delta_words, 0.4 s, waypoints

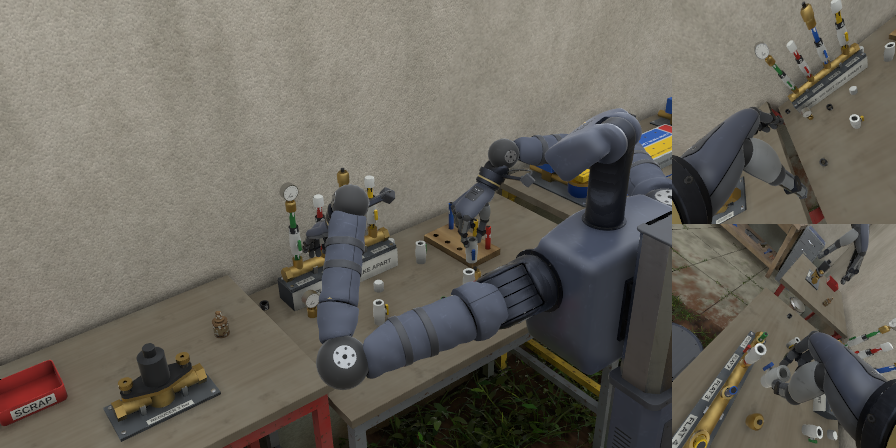R 257 978 1552, -2 100 -2, -84 -2 -54, 11, tips 15 29 124, 15 65 125, 7 45 62, -10 43 56, -22 42 51. L -69 888 1361, 0 100 0, 53 0 -85, 96, tips 15 12 123, 21 -106 124, 4 -106 125, -13 -107 122, -28 -104 102. Base. Camera 1173, -4 50 86, 100 8 0

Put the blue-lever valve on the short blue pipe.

R right 29 down 5 near 15 ccw 25 close 11t501512497i502488497m500500500r500500500l500500500 L right 0 B500500500
